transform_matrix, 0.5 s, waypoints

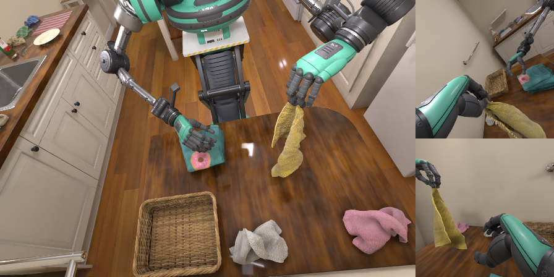R 454 -64 982, 19 82 -55, 92 4 39, 51, tips 15 14 124, 21 80 125, 4 80 125, -13 80 122, -28 82 109. L 509 178 1163, 14 -25 -96, -30 91 -28, 0, tips 13 -51 120, 21 -54 126, 4 -56 126, -13 -49 122, -28 -50 110. Base. Camera 853 16 1556, -56 -13 -82, 7 98 -20
right matrix: -0.335 0.922 0.195 0.454 0.578 0.038 0.815 -0.064 0.744 0.386 -0.546 0.982; gripper: 0.051; thumb: 0.015 0.014 0.124; index: 0.021 0.080 0.125; middle: 0.004 0.080 0.125; ring: -0.013 0.080 0.122; little: -0.028 0.082 0.109
left matrix: -0.943 -0.305 0.137 0.509 -0.331 0.909 -0.253 0.178 -0.047 -0.284 -0.958 1.163; gripper: 0.000; thumb: 0.013 -0.051 0.120; index: 0.021 -0.054 0.126; middle: 0.004 -0.056 0.126; ring: -0.013 -0.049 0.122; little: -0.028 -0.050 0.110
base: 0.000 0.000 0.000

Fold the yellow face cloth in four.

right matrix: -0.175 0.969 0.172 0.453 0.474 -0.070 0.878 -0.066 0.863 0.235 -0.447 0.970; gripper: 0.049; thumb: 0.015 0.015 0.124; index: 0.021 0.079 0.125; middle: 0.004 0.079 0.125
left matrix: -0.998 -0.050 0.046 0.496 -0.060 0.968 -0.244 0.173 -0.032 -0.247 -0.969 1.163; thumb: 0.019 -0.073 0.107; index: 0.019 -0.035 0.116; middle: 0.004 -0.044 0.120; little: -0.028 -0.051 0.110
